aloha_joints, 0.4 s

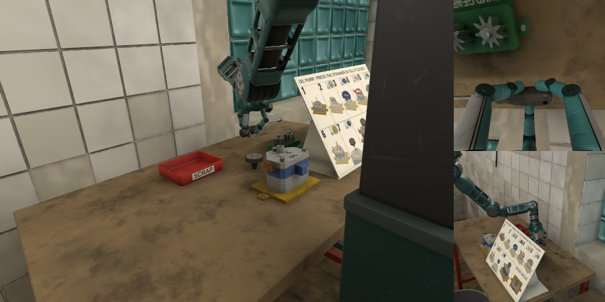R joints 20 37 65 -40 -96 -83, 555 -251 64, 19 -8 -98, 48 88 2, 30, tips 0 -19 149, 18 10 149, -26 15 152. Torso joints 752. Base. Camera -215 353 346, 79 -51 -34, -56 -82 -8
[0.351, 0.642, 1.132, -0.701, -1.667, -1.452, 0.20, 0.000, -0.019, 0.149, 0.018, 0.010, 0.149, -0.026, 0.015, 0.152, 0.752, 0.000, 0.000, 0.000]

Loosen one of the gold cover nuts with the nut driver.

[0.282, 0.529, 1.428, -0.691, -1.674, -1.100, 0.11, -0.001, -0.001, 0.140, -0.013, -0.001, 0.129, 0.013, -0.006, 0.125, 0.752, 0.000, 0.000, 0.000]
